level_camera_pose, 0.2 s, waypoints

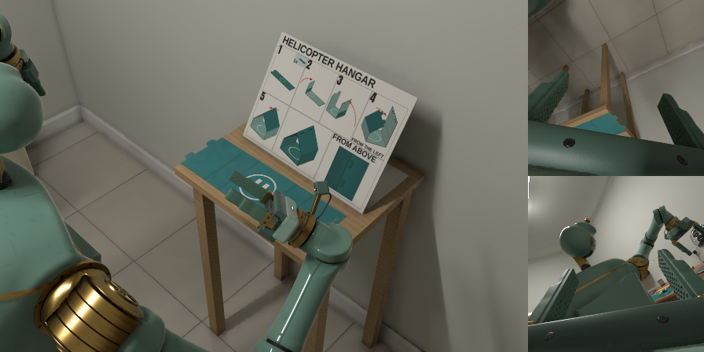R -55 706 735, -82 -52 24, 0 43 90, 93. L -517 763 1053, 16 98 12, -9 -11 99, 104. Base. Camera 1008, 0 68 73, 100 1 0
R486676434418448524500543590093 L371691513516598512491489599104 B500500500

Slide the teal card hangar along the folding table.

R487675434433435535495551586088 L374694517522596515515481597104
